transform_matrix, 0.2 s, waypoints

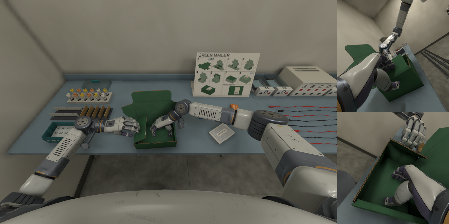R 440 37 19, -22 4 -97, 2 100 4, 71, tips 15 3 124, 21 89 125, 4 89 125, -12 90 122, -27 91 109. L 414 180 88, 5 -67 -74, -5 74 -67, 44, tips 15 -17 124, 21 -75 125, 4 -76 125, -12 -77 122, -27 -79 109. Base. Head 0 52. Camera 122 1 637, 62 0 -79, 0 -100 0
right matrix: -0.975 0.024 -0.220 0.440 0.016 0.999 0.040 0.037 0.220 0.035 -0.975 0.019; gripper: 0.071; thumb: 0.015 0.003 0.124; index: 0.021 0.089 0.125; middle: 0.004 0.089 0.125; ring: -0.012 0.090 0.122; little: -0.027 0.091 0.109
left matrix: -0.997 -0.052 0.054 0.414 -0.075 0.742 -0.667 0.180 -0.006 -0.669 -0.743 0.088; gripper: 0.044; thumb: 0.015 -0.017 0.124; index: 0.021 -0.075 0.125; middle: 0.004 -0.076 0.125; ring: -0.012 -0.077 0.122; little: -0.027 -0.079 0.109
base: 0.000 0.000 0.000
head: -0.001 0.906

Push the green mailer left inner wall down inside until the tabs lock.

right matrix: -0.970 0.015 -0.241 0.435 0.013 1.000 0.009 0.032 0.241 0.006 -0.971 0.004; thumb: 0.015 0.004 0.124; index: 0.021 0.088 0.125; middle: 0.004 0.092 0.127; little: -0.027 0.092 0.108
left matrix: -0.997 -0.062 0.041 0.416 -0.075 0.827 -0.557 0.167 0.001 -0.558 -0.830 0.084; gripper: 0.052; thumb: 0.015 -0.016 0.124; index: 0.022 -0.083 0.125; middle: 0.004 -0.083 0.126; ring: -0.012 -0.079 0.122; little: -0.027 -0.080 0.109
base: 0.000 0.000 -0.001
head: -0.003 0.907
